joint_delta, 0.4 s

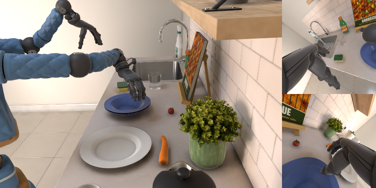R joints 86 25 -91 57 47 -116 126, 608 -374 112, -4 -23 -97, -17 -96 24, 62, tips 17 8 124, 27 86 125, 6 86 125, -16 86 121. L joints 83 -8 -41 73 22 -109 45, 597 -30 311, 0 0 -100, -100 0 0, 96, tips 17 13 122, 29 -106 123, 6 -107 125, -18 -107 121. Torso joints 390. Camera -41 -1174 558, 59 70 -39, 75 -66 -6

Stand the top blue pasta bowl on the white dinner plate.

R476493500480490523505501t500500500i500500500m500501500r500500500
